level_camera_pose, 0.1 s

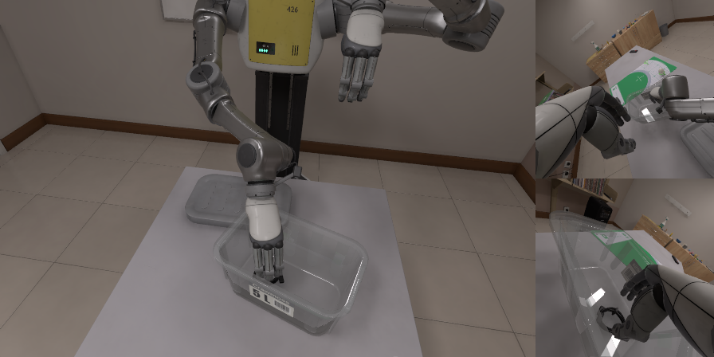R 26 576 423, 3 100 -5, 10 -5 -99, 54, tips 13 16 134, 25 85 135, 6 86 135, -11 86 132. L 171 260 618, -1 100 0, 14 1 99, 33, tips 15 -26 134, 25 -75 135, 7 -75 135, -11 -76 131. Camera 652, 2 63 78, 100 -3 0
R506644356503600495510495401054t500500500i500500500m500500500r500500500 L543565405499600500514501599033t500500500i500500500m500500500r500500500

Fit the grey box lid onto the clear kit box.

R506632356503600495510495401054 L542573406497600498512502599032m501500500
